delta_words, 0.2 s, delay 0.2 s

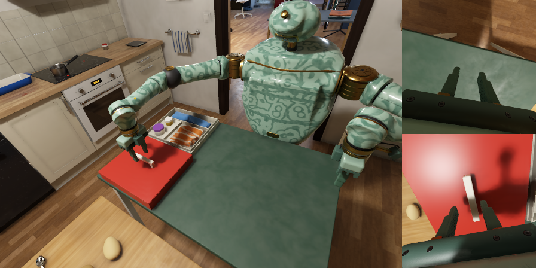R -310 571 580, 1 100 0, 54 0 84, 45. L 384 547 390, 0 100 1, -53 0 -85, 37. Base. Camera 681, -6 64 77, 100 10 0

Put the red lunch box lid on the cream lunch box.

R left 1 down 2 away 1 tipaway 0 L right 0 B500500500
